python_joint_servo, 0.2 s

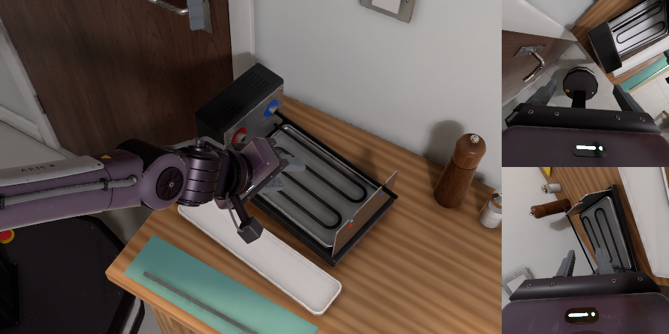R joints -27 126 7 112 -10 1 38, 597 -300 184, 69 28 -67, -68 -6 -73, 40. L joints 140 -7 -125 68 -74 61 157, 511 -31 327, 0 0 -100, 0 -100 0, 110. Torso joints 734. Camera 438 -807 992, 11 55 -83, 97 -23 -2
right.servo_j([-0.478, 2.194, 0.123, 1.960, -0.176, 0.012, 0.657])
right.gripper.move(0.040)
left.servo_j([2.444, -0.130, -2.189, 1.182, -1.293, 1.062, 2.748])
left.gripper.move(0.110)
torso.move(0.734)

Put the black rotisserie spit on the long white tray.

right.servo_j([-0.653, 2.219, 0.171, 1.864, 0.033, 0.059, 0.433])
